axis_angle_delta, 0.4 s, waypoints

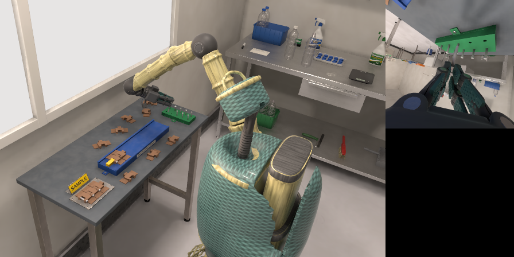R 638 -392 124, -60 -66 -45, 74 -68 0, 8. Base. Camera -268 1087 1100, 38 -75 -55, -86 -50 9

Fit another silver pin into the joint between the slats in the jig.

position: -3.7 13.2 -1.2; rotation: 0.57 -0.65 -0.50 26.7; gripper: 0.0
base: 0.0 0.0 0.0
